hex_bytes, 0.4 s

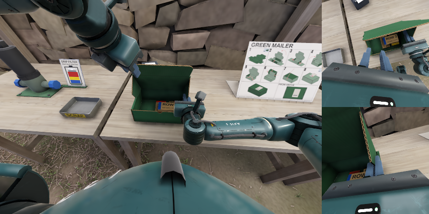R 114 319 378, 7 17 98, 100 1 -8, 2. L -87 150 300, 13 81 57, 85 20 -48, 27. Base. Head 4 45. Camera 1206, 0 71 70, 100 0 0

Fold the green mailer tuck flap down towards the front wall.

800800800800800800FFFB788CA6C96A0690DB4C0C800800800800800
